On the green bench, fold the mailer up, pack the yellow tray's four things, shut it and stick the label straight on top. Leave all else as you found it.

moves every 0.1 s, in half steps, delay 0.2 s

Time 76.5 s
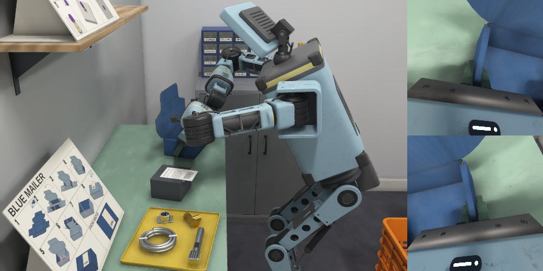C522 R486683704453587516532500595011e532606764 L469683655453587517532499595010e493622570

L494538500500500504510e502520501
Le502522501
hold
hold
hold
L492536499500500506491
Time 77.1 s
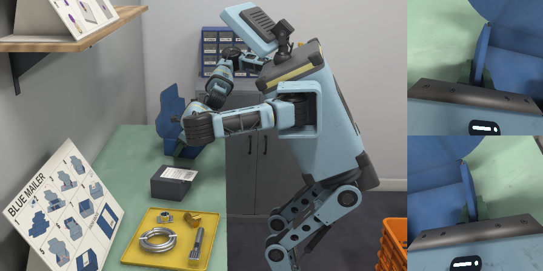C522 R486683704453587516532500595011e532606764 L469683655454587517533499595020e493622570

hold
hold
hold
hold
L492516499
L492500499
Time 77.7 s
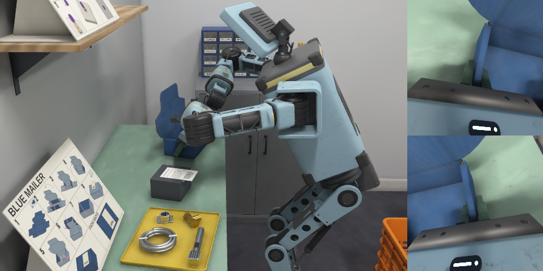C522 R486683704453587516532500595011e532606764 L469684655454587517533499595011e493622570

L492496499
L490498498502500507503
L492500497500500504497
hold
hold
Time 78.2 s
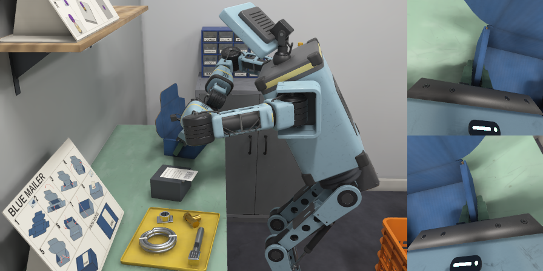C522 R486683704453587516532500595011e532606764 L468682655453586517532500595014e493622570

hold
L494502498501500503497
L494504498
L495514496
L495524496
L495534496
L495544496
L495546496500500500506
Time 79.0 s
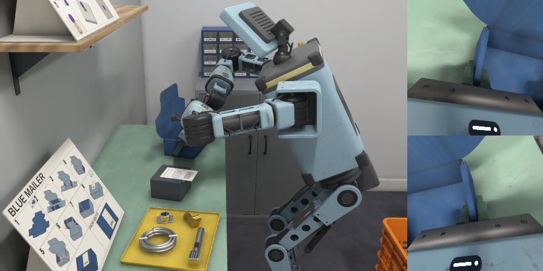C522 R486683704453587516532500595011e532606764 L468682655452586516532500595009e493622570

hold
L496544494
hold
hold
hold
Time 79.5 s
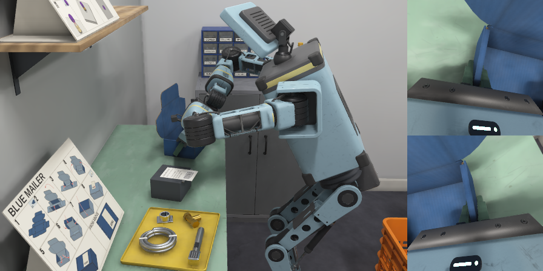C522 R486683704453587516532500595011e532606764 L468683655452586517532499595010e493623570

R497516508503500503512 L494528498500502500514
R498510506 L496514499
R496502505 L496504500e500494500
R496490505 L496492500
R497478503498500499500e506478502 L497482501499500497500
